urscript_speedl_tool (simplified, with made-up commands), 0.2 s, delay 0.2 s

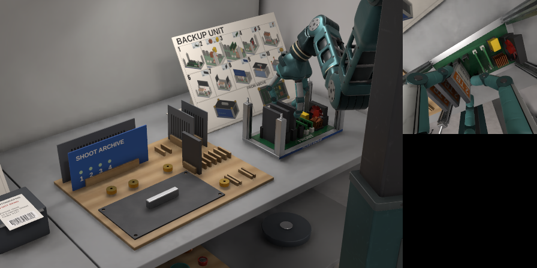R 255 713 1539, 0 100 0, 94 -1 -35, 52, tips 0 -45 152, 9 5 144, -41 24 152. Base. Camera 816, 0 46 89, 100 1 0

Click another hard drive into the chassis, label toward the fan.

speedl(in_tool([0.002, 0.001, 0.017, 0.00, 0.00, 0.00]), a=5)
rq_move(191)
set_thumb([0.000, 0.000, 0.000])
set_index([0.007, -0.002, 0.000])
set_middle([0.000, 0.000, 0.000])
set_base([0.000, 0.000, 0.00])
